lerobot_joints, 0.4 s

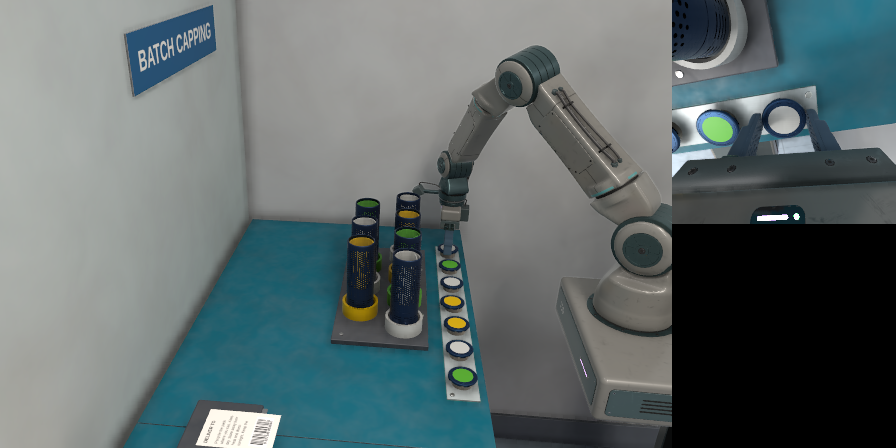R joints 30 42 -22 106 25 37 -64, 401 -363 33, 0 1 -100, -6 -100 -1, 53. Torso joints 488. Base. Camera 500 1059 756, 12 -89 -43, -99 -14 0
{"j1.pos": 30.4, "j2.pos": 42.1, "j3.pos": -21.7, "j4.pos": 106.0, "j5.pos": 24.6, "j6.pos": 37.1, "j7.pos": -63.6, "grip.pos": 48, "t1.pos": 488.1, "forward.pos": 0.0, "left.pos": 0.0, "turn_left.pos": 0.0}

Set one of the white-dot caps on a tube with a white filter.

{"j1.pos": 26.3, "j2.pos": 35.2, "j3.pos": -26.6, "j4.pos": 105.0, "j5.pos": 21.6, "j6.pos": 45.4, "j7.pos": -60.7, "grip.pos": 43, "t1.pos": 487.8, "forward.pos": 0.2, "left.pos": 0.0, "turn_left.pos": 0.0}
